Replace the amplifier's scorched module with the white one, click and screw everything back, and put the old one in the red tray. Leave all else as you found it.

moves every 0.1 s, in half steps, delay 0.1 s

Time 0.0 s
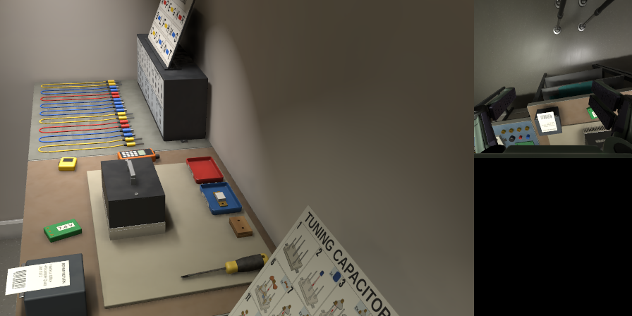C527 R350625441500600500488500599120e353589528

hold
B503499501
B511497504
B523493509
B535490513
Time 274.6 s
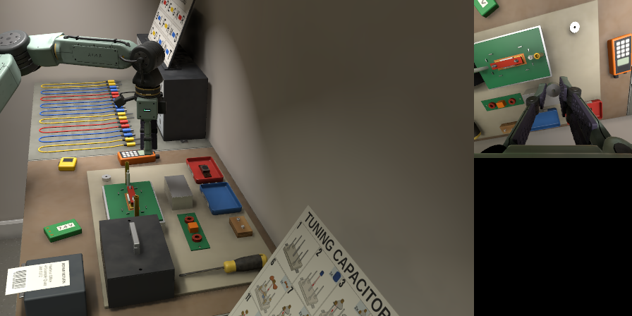C527 R450648553500600501472500596023e363595573

R484500461500396500500
R485500459498396499500e497502501
R485500459498398499500e496496498
R485500459498396499500e502504501
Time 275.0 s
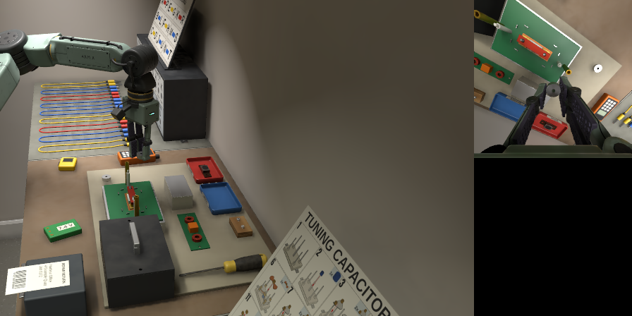C527 R447648545500600500418500557023e362595573

R486498461499396502500e502502501
R486502461499398502500e504504502
R486516461500404500500e501496498
R488534467500414500500e495486496
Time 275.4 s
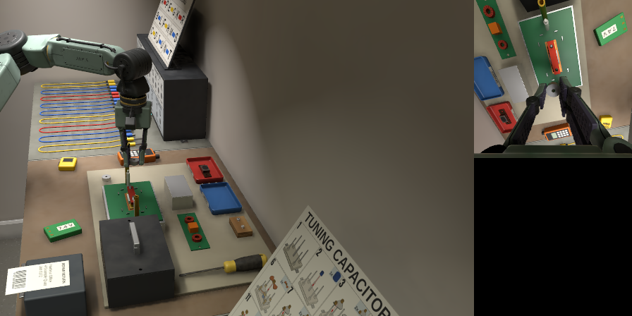C527 R444650535500600500403500475023e362595573

R493550482500446500500
R497558492498476499500
R499540497498492499500
hold
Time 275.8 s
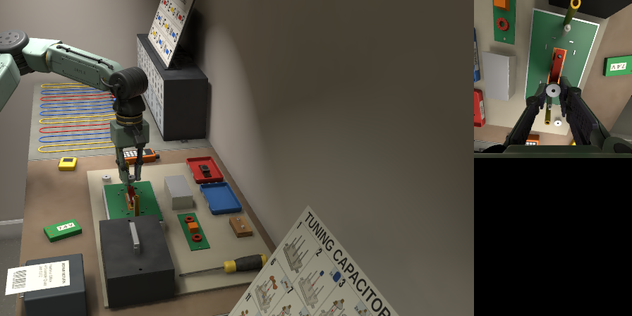C527 R443660533499600500413499451023e362596573

hold
hold
R500500500500480500500
R498502499501464498500
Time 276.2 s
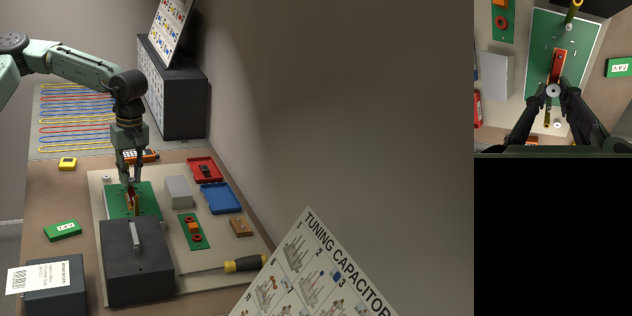C527 R443660533500600500414500449023e362596573

R498508499503472499500
R500512500
R503512499
R500508500
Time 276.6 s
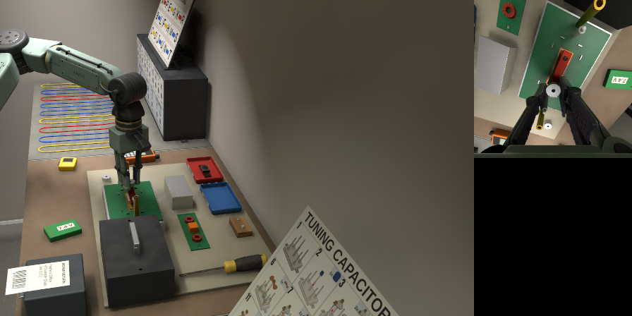C527 R443662533500600501423501436023e362595573

R500504500498500499500
hold
hold
R500504500500548500500e502514505
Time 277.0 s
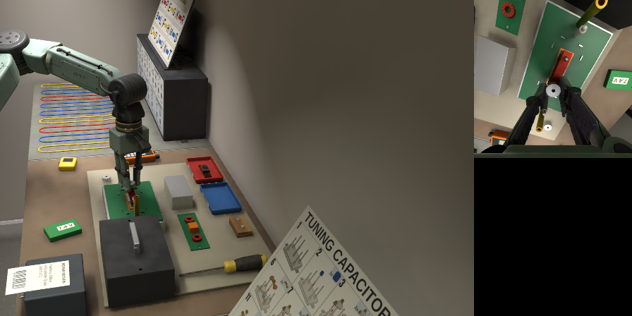C527 R443662533500600501423500436023e362596573

R500504500500598500500
R500504500499616502500e505540513
R500504500499616502500
R500502500500616500500
